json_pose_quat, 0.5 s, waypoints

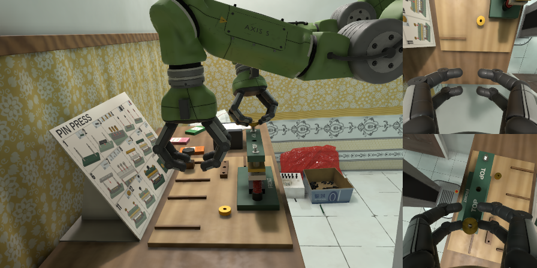R 366 -58 176, -12 47 -88, 97 26 1, 23, tips 18 -20 131, 18 20 130, -18 21 131, -18 -21 131. L 485 256 195, 0 0 -100, -100 0 0, 24, tips 19 20 130, 18 -20 131, -18 -20 131, -18 20 131. Base. Camera 393 753 420, 14 -94 -31, -99 -12 -9
{"right": {"position": [0.366, -0.058, 0.176], "rotation": [0.195, -0.590, -0.768, -0.155], "gripper": 0.023, "thumb": [0.018, -0.020, 0.131], "index": [0.018, 0.020, 0.130], "middle": [-0.018, 0.021, 0.131], "ring": [-0.018, -0.021, 0.131]}, "left": {"position": [0.485, 0.256, 0.195], "rotation": [0.002, 0.708, -0.706, 0.000], "gripper": 0.024, "thumb": [0.019, 0.020, 0.130], "index": [0.018, -0.020, 0.131], "middle": [-0.018, -0.020, 0.131], "ring": [-0.018, 0.020, 0.131]}, "base": [0.000, 0.000, 0.000]}

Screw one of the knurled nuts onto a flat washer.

{"right": {"position": [0.365, -0.057, 0.166], "rotation": [0.195, -0.587, -0.768, -0.166], "gripper": 0.024, "index": [0.018, 0.020, 0.131], "middle": [-0.018, 0.013, 0.128], "ring": [-0.018, -0.014, 0.128]}, "left": {"position": [0.485, 0.256, 0.196], "thumb": [0.019, 0.020, 0.131], "index": [0.018, -0.019, 0.131]}}
